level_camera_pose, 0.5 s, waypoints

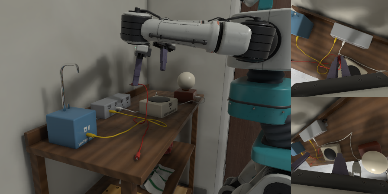R 95 115 1136, -8 91 -40, 81 29 50, 0. L -45 156 915, -17 99 -2, -9 1 100, 11. Base. Camera 314, 0 24 97, 100 0 0
R524529534492591460581529550000 L489539479483599498491501600011 B500500500

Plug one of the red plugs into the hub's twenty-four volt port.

R523529534493591460581529550000 L488539478483599498491500600000 B500500484
